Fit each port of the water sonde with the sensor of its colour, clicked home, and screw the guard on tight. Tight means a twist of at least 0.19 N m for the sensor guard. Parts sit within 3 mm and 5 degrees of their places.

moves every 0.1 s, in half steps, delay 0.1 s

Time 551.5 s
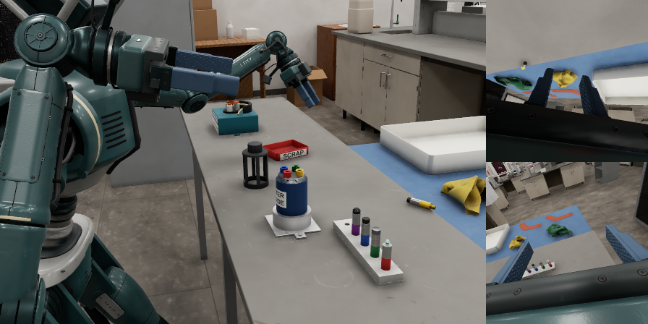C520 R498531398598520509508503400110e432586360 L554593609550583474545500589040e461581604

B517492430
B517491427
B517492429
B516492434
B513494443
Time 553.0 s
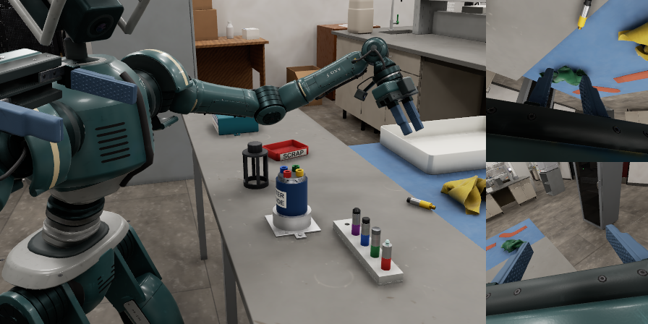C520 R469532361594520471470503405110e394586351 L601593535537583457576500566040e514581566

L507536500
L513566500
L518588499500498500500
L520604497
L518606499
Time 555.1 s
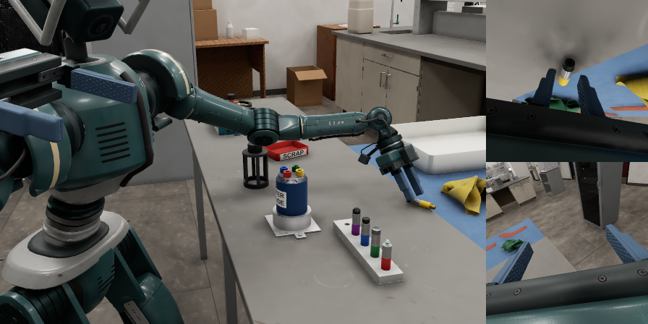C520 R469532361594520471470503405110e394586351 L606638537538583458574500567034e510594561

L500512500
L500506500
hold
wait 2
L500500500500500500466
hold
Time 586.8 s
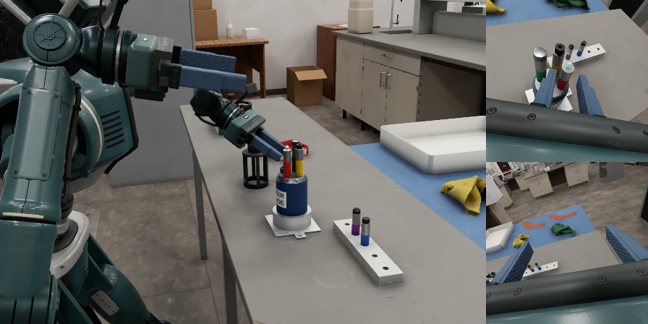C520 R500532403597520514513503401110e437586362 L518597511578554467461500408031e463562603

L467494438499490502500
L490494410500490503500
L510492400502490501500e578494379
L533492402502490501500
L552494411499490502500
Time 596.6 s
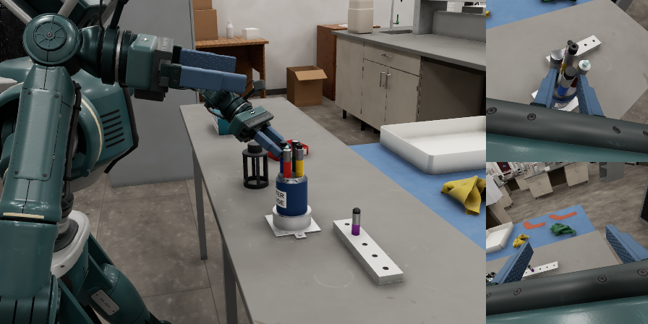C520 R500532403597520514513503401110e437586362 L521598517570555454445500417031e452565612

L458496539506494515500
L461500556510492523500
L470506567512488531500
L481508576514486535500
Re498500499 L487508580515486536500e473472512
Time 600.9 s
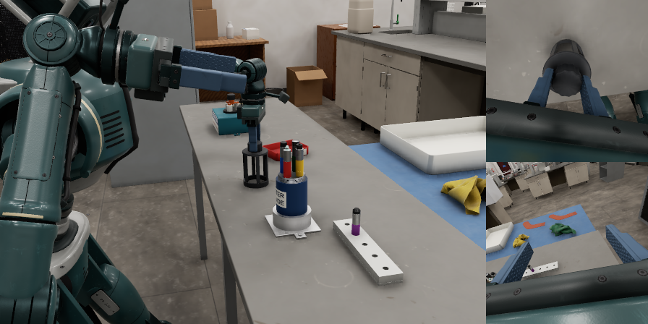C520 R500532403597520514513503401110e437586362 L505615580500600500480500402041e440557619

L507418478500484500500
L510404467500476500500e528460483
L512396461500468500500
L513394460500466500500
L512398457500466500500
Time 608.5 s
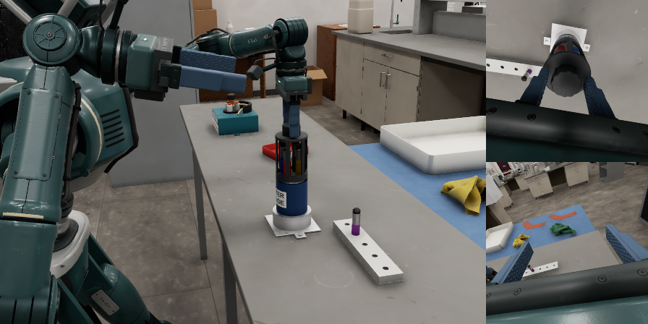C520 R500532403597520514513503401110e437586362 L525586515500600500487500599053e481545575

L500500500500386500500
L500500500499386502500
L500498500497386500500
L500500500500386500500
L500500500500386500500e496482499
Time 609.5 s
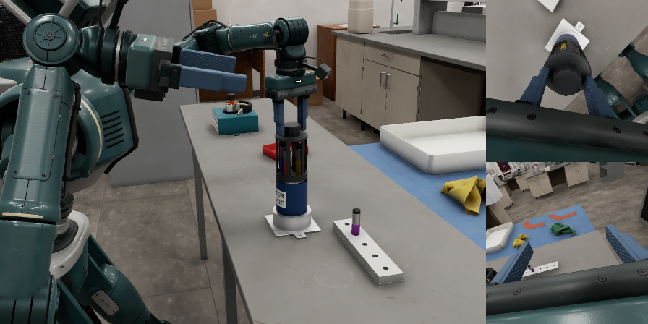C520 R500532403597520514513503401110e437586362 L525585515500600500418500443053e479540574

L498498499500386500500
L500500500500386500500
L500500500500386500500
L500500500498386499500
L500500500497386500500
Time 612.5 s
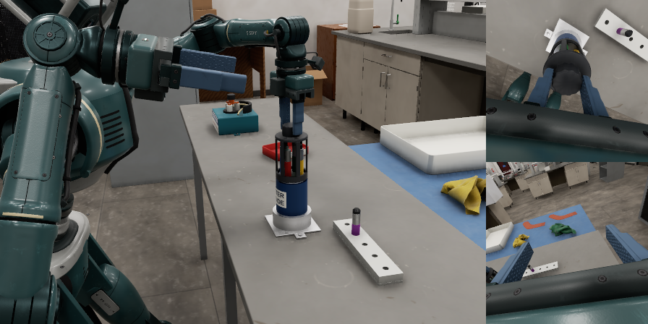C520 R501532403597520514513503401110e437586362 L525585515499600500545500411041e478536574

L500500500500614497500
L500500500500614497500
L500500500501614498500
L500500500501614498500
L500500500501614498500
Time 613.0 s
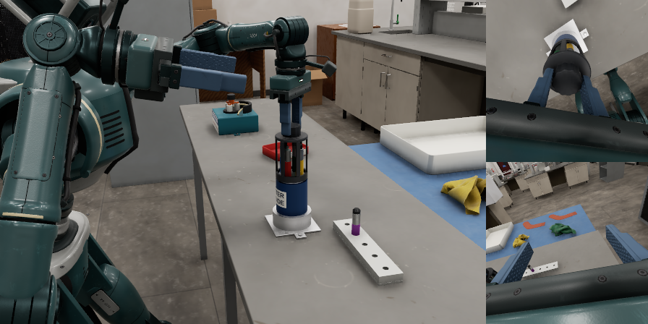C520 R500532403597520514513503401110e437586362 L525585515500600500438500421041e479540574

L500500500501614498500
L500500500501614498500
L500500500500614497500e500504503
L500500500500614497500
L500500500500614497500
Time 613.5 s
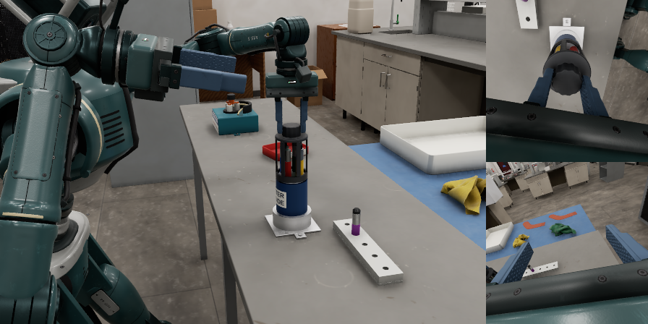C520 R501532403597520514513503401110e437586362 L525585515499600500401499511041e480543574

L500500500500614497500
L500500500500614497500
L500500500500614497500
L499500502498614499500
L499500502498614499500
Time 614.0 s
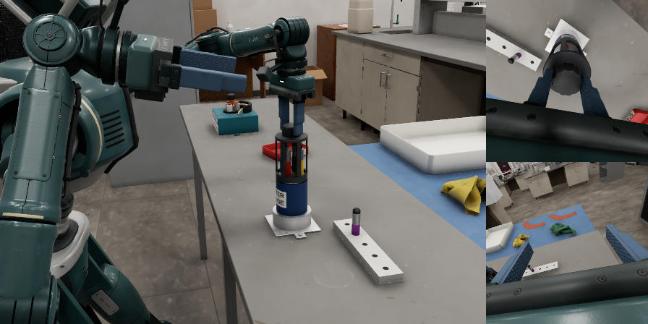C520 R501532403597520514513503401110e437586362 L525585515500600501458499591041e481545574

L499500502498614499500
L499500502498614499500
L499500502498606499500
L499500502498568499500
L499500502500528500500
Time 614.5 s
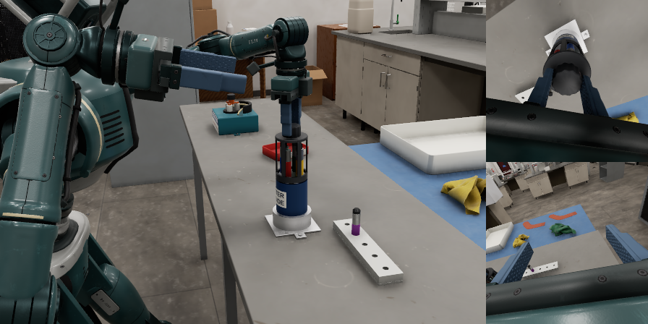C520 R501532403597520514513503401110e437586362 L525585515500600501554499584041e481547574

hold
hold
L499500502499498502512
hold
hold
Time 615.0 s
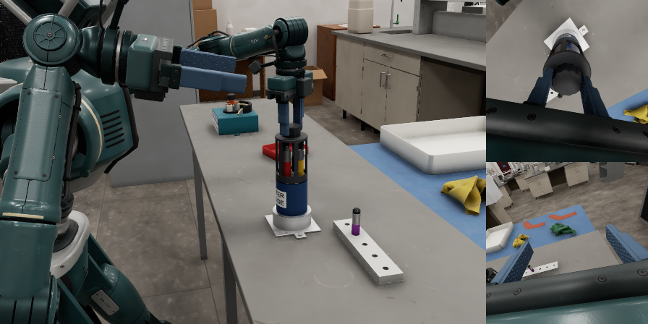C520 R500532403597520514513503401110e437586362 L525585515500600500564500577046e481547574

hold
L500500500500492500500e499494502
L500500500500454500500e497488500
L500500500500414500500
L501500498500392500500
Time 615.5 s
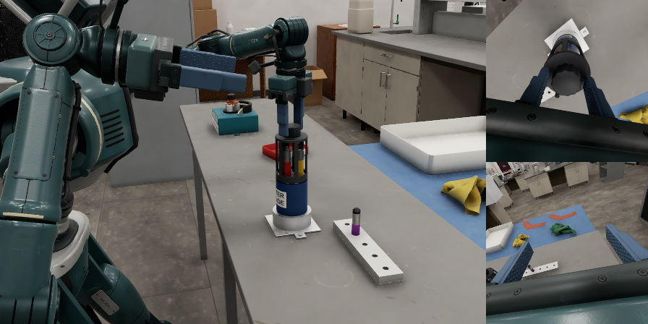C520 R500532403597520514513503401110e437586362 L525585516500600500553500585053e481546575

L501498498500388500500
L498500499500386500500
L500500500500386500500
L500500500499386502500
L500500500499386502500
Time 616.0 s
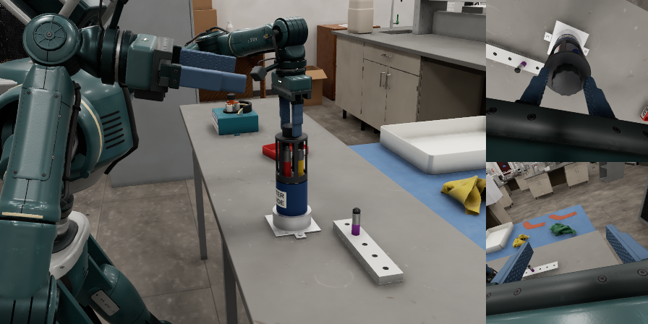C520 R500532403597520514513503401110e437586362 L525585515501600500467500595053e480544574

L500500500500386500500
L500500500500386500500
L500500500500388500500
L500500500500386500500
L500500500500386500500
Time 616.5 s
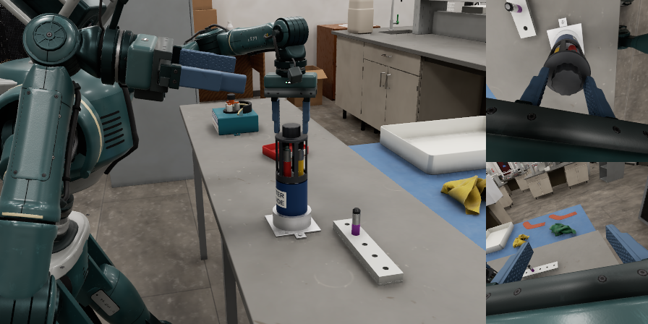C520 R500532403597520514513503401110e437586362 L525585515500600500401500511053e480543574

L500500500500386500500e496486502
L500500500498388499500
L500498500498386499500
L500500500499386502500
L500500500499386502500
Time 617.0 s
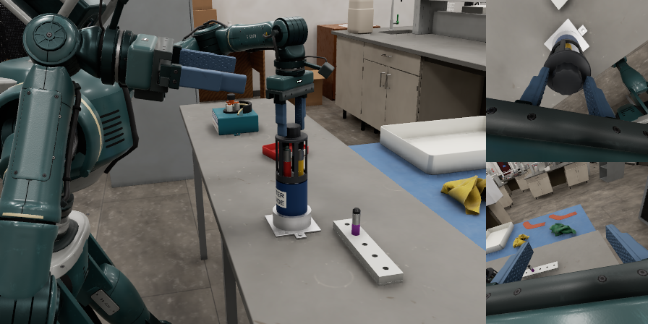C520 R500532403597520514513503401110e437586362 L525585515501600500431500428053e479540575

L500500500500386500500
L500500500500386500500e494480498
L500500500499386502500
L500498500499386502500
L500500500500388500500
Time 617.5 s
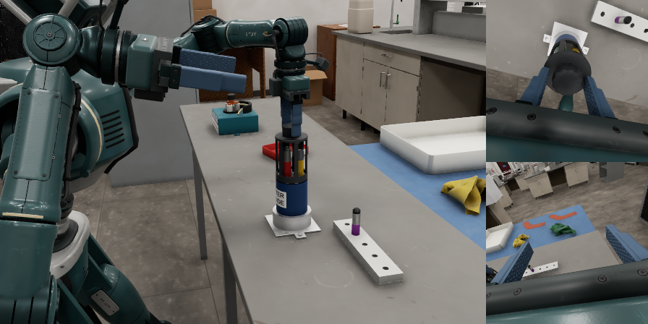C520 R500532403597520514513503401110e437586362 L525585515500600500536500407053e478536574

L500500500500386500500
L500500500500386500500
L500500500499386502500
L500500500499386502500
L500500500499394502500
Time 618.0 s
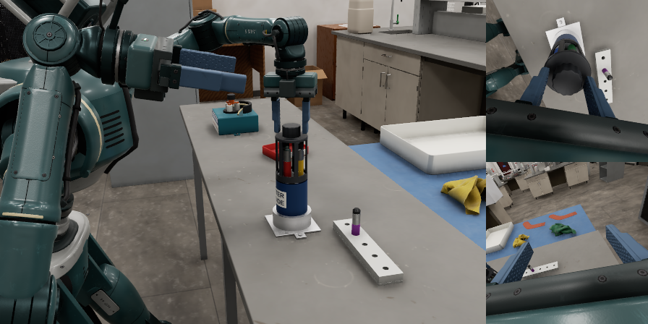C520 R500532403597520514513503401110e437586362 L525585515500600500598500482053e477533574

L500500500500432500500
hold
hold
hold
L500500500500500500460
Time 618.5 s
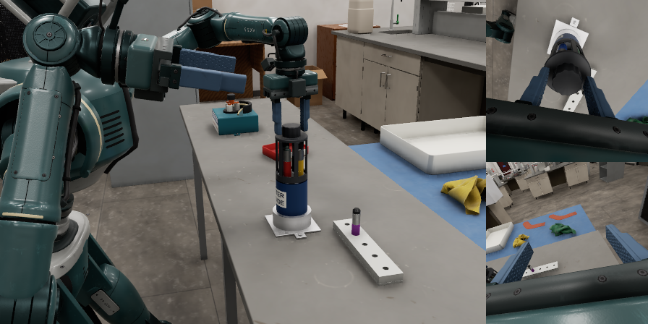C520 R500532403597520514513503401110e437586362 L525585515500600500595500532053e477531574

L500500500500500500460
L500500500500500500460
L500500500500500500460
hold
hold
L500500500500524500500
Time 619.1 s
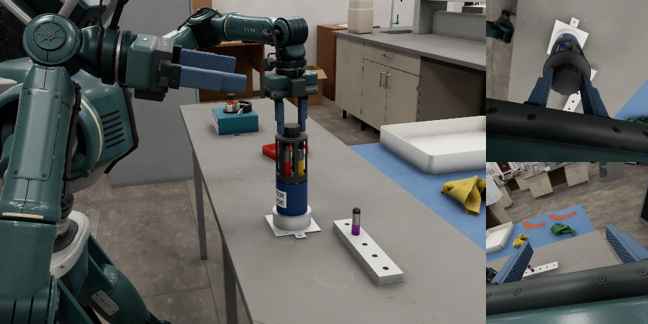C520 R500532403597520514513503401110e437586362 L525585515501600500595500532040e477531573

L500500500500568500500
L500500500500602500500
L500500500501612498500
L500500500501614498500
L500500500501614498500
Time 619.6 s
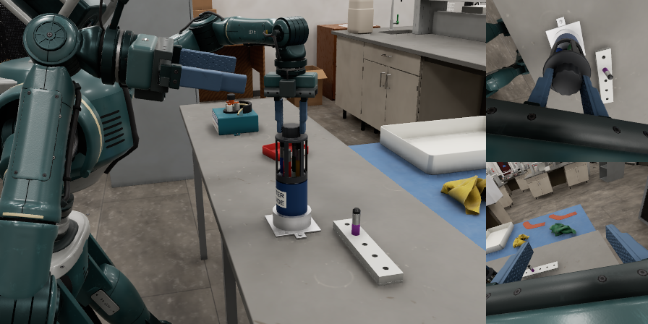C520 R501532403597520514513503401110e437586362 L525585515500600500596500471040e478534574

L500500500501614498500e502508501
L500500500501614498500
L498500499501614498500
L500500500501614498500
L500500500500612497500
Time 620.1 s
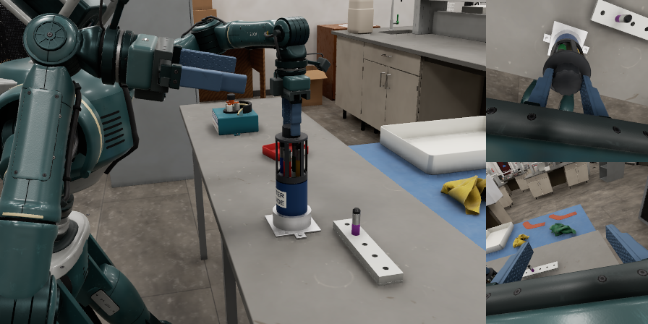C520 R501532403597520514513503401110e437586362 L525585515500600500515500401040e479537574

L499500502500612497500
L499500502500614497500
L499500502501614498500
L499500502501614498500
L499500502501614498500e502504501
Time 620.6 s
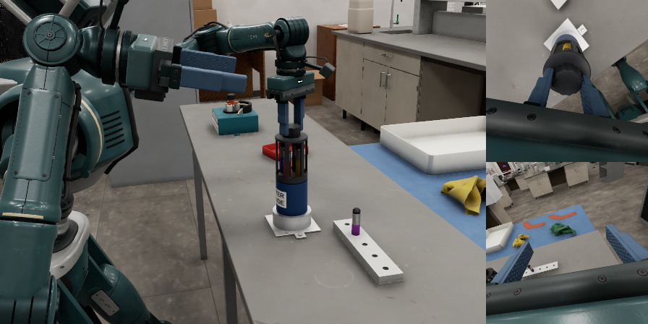C520 R501532403597520514513503401110e437586362 L525586515500600500424500435040e480541575

L499500502501614498500
L499500502500614497500
L499500502500614497500
L499500502500614497500
L499500502500614497500
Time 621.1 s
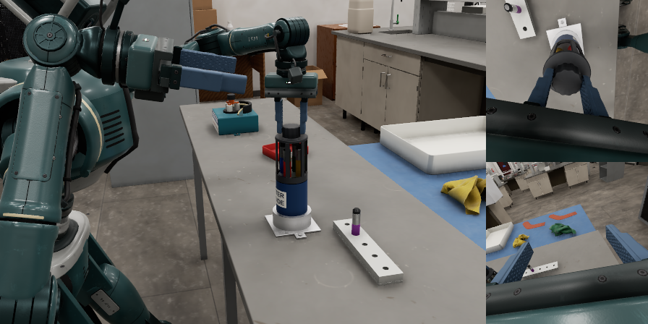C520 R501532403597520514513503401110e437586362 L525586515499600500402499522040e480543574

L499500502500614497500
L500500500500614497500
L500500500500614497500
L499500502498614499500
L499500502498614499500
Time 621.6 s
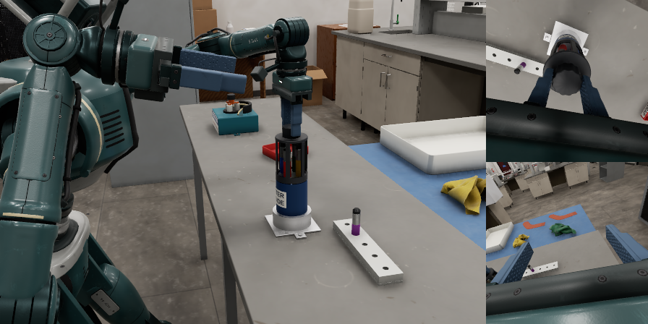C520 R500532403597520514513503401110e437586362 L525586515500600501478499598040e481545574

L499500502498614499500
L500500500498614499500e499498502
L500500500498590499500
L500500500498546499500
hold
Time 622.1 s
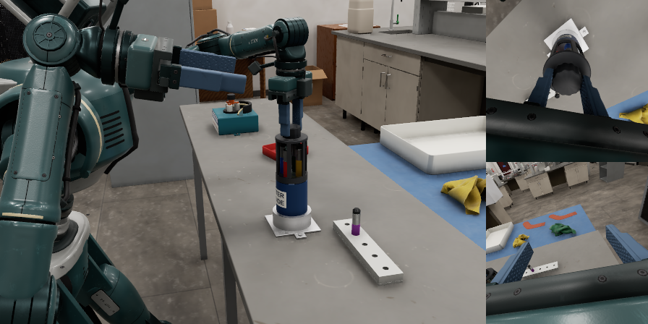C520 R500532403597520514513503401110e437586362 L525586515500600501563499578040e481546574

hold
L500500500497500500513
hold
hold
hold
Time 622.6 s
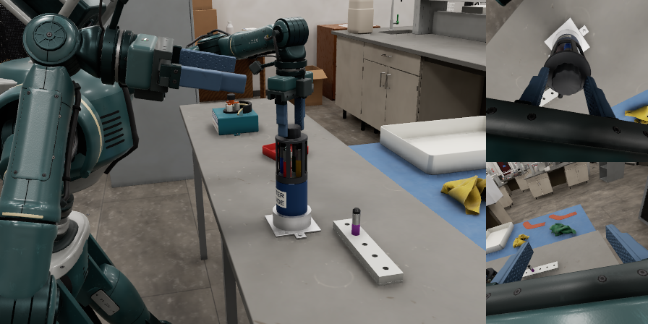C520 R500532403597520514513503401110e437586362 L525586515500600500565500576053e481546574

L500500500500492500500
L500500500500454500500
L500500500500414500500
L500500500500394500500
L500500500502390501500
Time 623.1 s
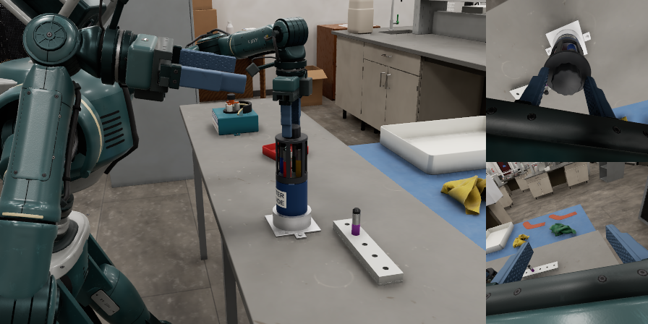C520 R500532403597520514513503401110e437586362 L525586515500600500538500592053e481546575

L500500500500388500500
L500500500500390500500
L499500502499390502500
L500500500499390502500
L500500500500388500500
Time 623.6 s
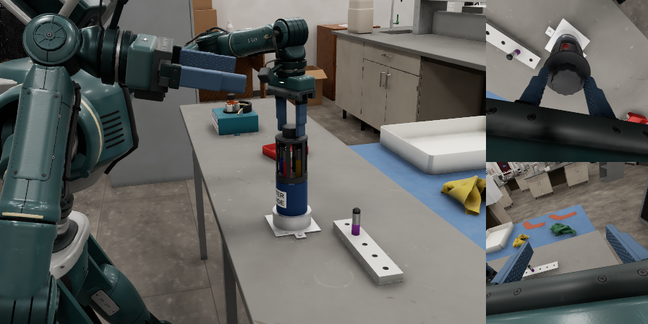C520 R500532403597520514513503401110e437586362 L525586515500600500436500576053e480545575

L500500500500388500500
L500500500500388500500
L500500500500390500500
L500500500500390500500e496486502
L498500499498390499500
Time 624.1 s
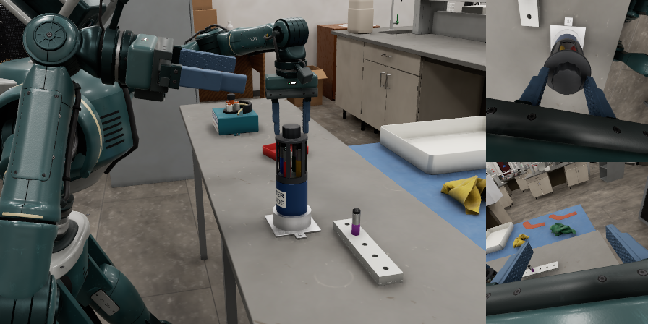C520 R500532403597520514513503401110e437586362 L525586516500600500400500497053e480543575

L500498500498388499500
L500500500499390502500
L500500500499390502500
L500500500500396500500
L500500500500432500500
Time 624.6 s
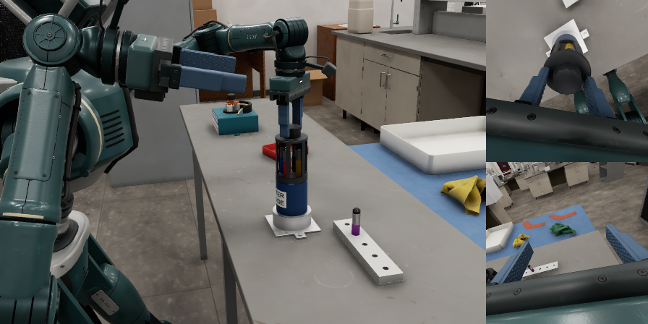C520 R500532403597520514513503401110e437586362 L525586515500600500457500410053e479540575

hold
hold
hold
L500500500500500500460
L500500500500500500460
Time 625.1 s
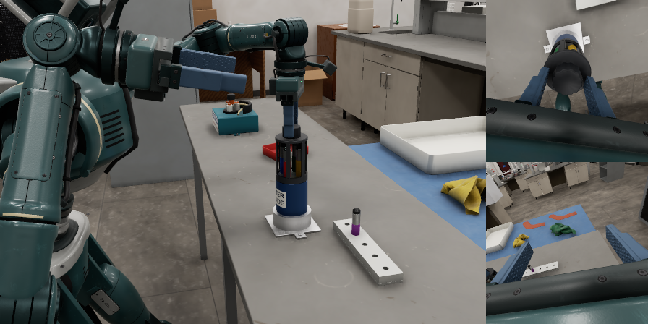C520 R500532403597520514513503401110e437586362 L525586515500600500476500403052e479539575

L500500500500500500460
L500500500500500500490
L500500500500500500490
L500500500500500500490
L500500500500526500500
L500500500500570500500
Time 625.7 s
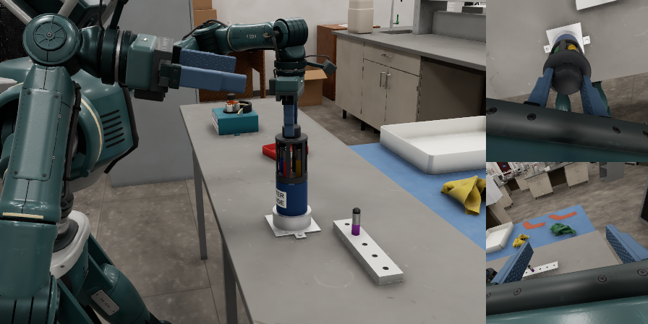C520 R500532403597520514513503401110e437586362 L525586515500600500476500403041e479539575

L500500500500602500500
L500500500501614498500e501502498
L500500500501616498500
L500500500501616498500
L500500500501616498500
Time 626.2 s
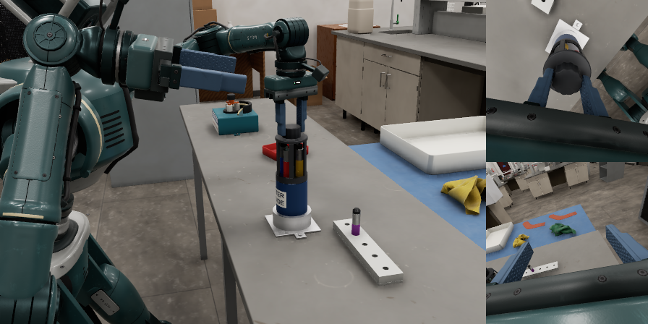C520 R501532403597520514513503401110e437586362 L525586516500600500407500462041e480541575

L500500500501616498500
L498500499500616497500
L498500499500616497500
L498500499500616497500
L498500499500616497500
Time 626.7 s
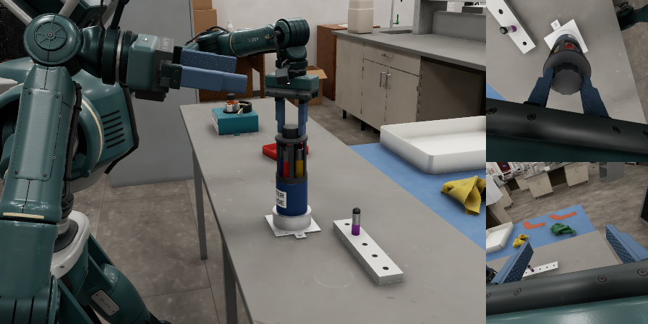C520 R501532403597520514513503401110e437586362 L525586515499600500415499552041e480544574

L498500499500604497500
L498500499498584499500
L497500500498570499500
L497500500498566499500
L497500500498552499500
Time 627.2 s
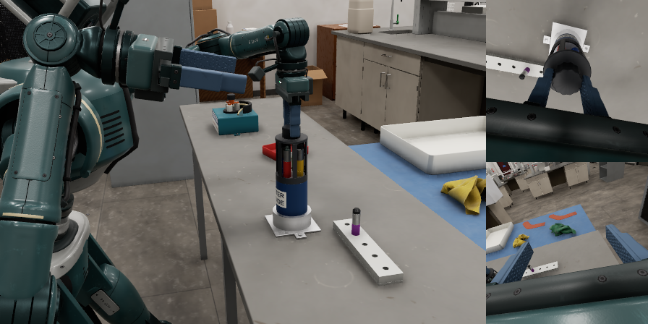C520 R501532403597520514513503401110e437586362 L525586515500600501487499599041e481546574

L499500502500528500500
hold
hold
L500500500500506500523
hold
